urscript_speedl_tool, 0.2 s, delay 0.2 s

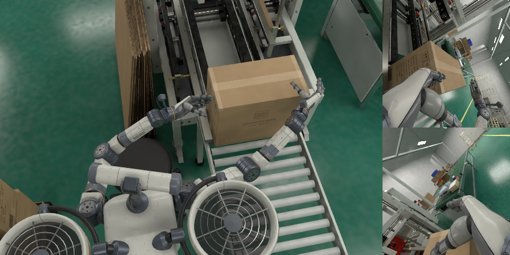R 481 1291 958, -13 6 99, 99 1 13, 96, tips 15 -12 123, 21 106 124, 4 106 125, -13 107 122, -28 104 102. L 52 1313 855, 98 -5 -20, -21 -29 -93, 96, tips 15 12 123, 21 -106 124, 4 -106 125, -13 -107 122, -28 -104 102. Camera 2335, -1 87 50, 100 1 0

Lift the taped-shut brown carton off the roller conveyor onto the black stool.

speedl(in_tool([-0.080, 0.000, 0.006, 0.00, 0.00, 0.00]), a=5) # right
rq_move(0) # right
set_thumb([0.000, 0.000, 0.000]) # right
set_index([0.000, 0.000, 0.000]) # right
set_middle([0.000, 0.000, 0.000]) # right
set_ring([0.000, 0.000, 0.000]) # right
set_little([0.000, 0.000, 0.000]) # right
speedl(in_tool([-0.077, -0.023, -0.004, 0.00, 0.00, 0.00]), a=5) # left
rq_move(0) # left
set_thumb([0.000, 0.000, 0.000]) # left
set_index([0.000, 0.000, 0.000]) # left
set_middle([0.000, 0.000, 0.000]) # left
set_ring([0.000, 0.000, 0.000]) # left
set_little([0.000, 0.000, 0.000]) # left
